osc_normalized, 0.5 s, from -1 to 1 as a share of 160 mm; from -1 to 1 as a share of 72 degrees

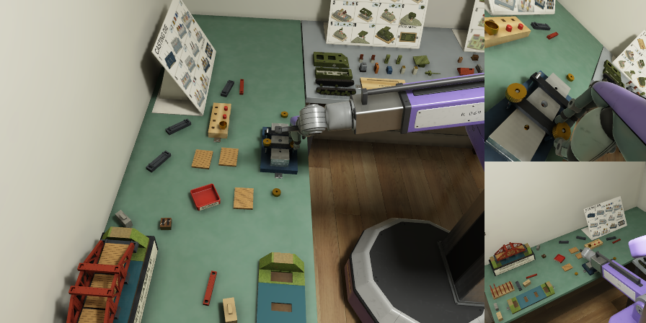R 638 -82 76, 1 1 -100, 7 -100 0, 16, tips 10 30 121, 24 60 122, 7 63 123, -8 29 70, -16 30 60. Base. Camera 758 806 975, 3 -66 -75, -100 -7 2

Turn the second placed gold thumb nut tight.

[-0.002, -0.005, 0.004, 0.005, 0.002, -0.569, 1.00, 0.036, 0.047, -0.028, -0.003, -0.018, -0.002, -0.008, -0.027, -0.011, 0.001, 0.001, -0.020, -0.003, 0.005, -0.010, 0.000, 0.000, 0.000]
